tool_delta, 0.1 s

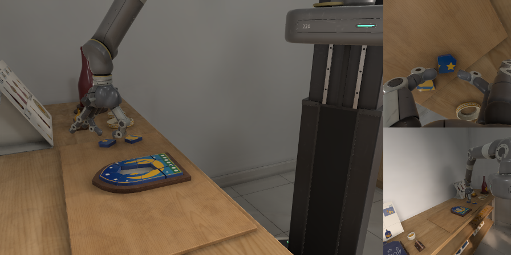R -287 346 983, -2 100 1, -92 -2 40, 44, tips 0 -34 158, 30 122 159, 0 33 161, -30 123 159. Camera 387, 0 31 95, 100 1 0

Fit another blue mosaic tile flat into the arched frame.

R501500501500500500499t500499500i500504497m500501500r500502498
